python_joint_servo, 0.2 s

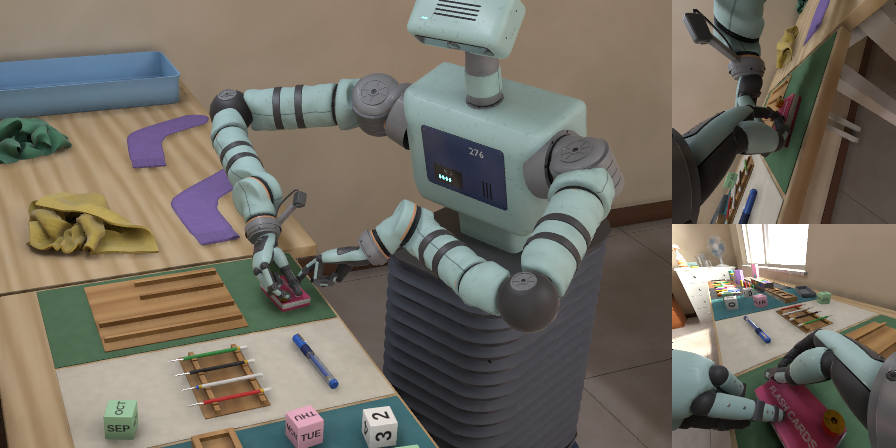R joints 67 73 -65 122 68 -27 82, 494 -86 31, -18 69 -70, 97 26 1, 0, tips 21 32 106, 14 50 100, 6 37 59. L joints 80 36 -76 128 42 -86 80, 437 -64 12, 36 -7 -93, -54 80 -27, 0, tips 28 -65 79, 24 -93 102, 5 -34 53. Torso joints 128. Base. Camera 1491 948 868, -66 -61 -44, -70 72 4
right.servo_j([1.174, 1.282, -1.137, 2.129, 1.194, -0.474, 1.433])
right.gripper.move(0.000)
right.move_thumb(0.021, 0.032, 0.106)
right.move_index(0.014, 0.050, 0.100)
right.move_middle(0.006, 0.037, 0.059)
left.servo_j([1.390, 0.625, -1.323, 2.231, 0.726, -1.498, 1.392])
left.gripper.move(0.000)
left.move_thumb(0.028, -0.065, 0.079)
left.move_index(0.024, -0.093, 0.102)
left.move_middle(0.005, -0.034, 0.053)
torso.move(0.128)
base.move(0.000, 0.000, 0.000)

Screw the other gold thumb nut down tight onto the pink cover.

right.servo_j([1.178, 1.281, -1.140, 2.124, 1.201, -0.472, 1.427])
right.gripper.move(0.022)
right.move_thumb(0.015, 0.015, 0.108)
right.move_index(0.009, 0.066, 0.102)
right.move_middle(0.006, 0.037, 0.061)
left.servo_j([1.402, 0.616, -1.337, 2.208, 0.773, -1.512, 1.379])
left.move_thumb(0.028, -0.065, 0.080)
left.move_index(0.022, -0.060, 0.106)
torso.move(0.127)
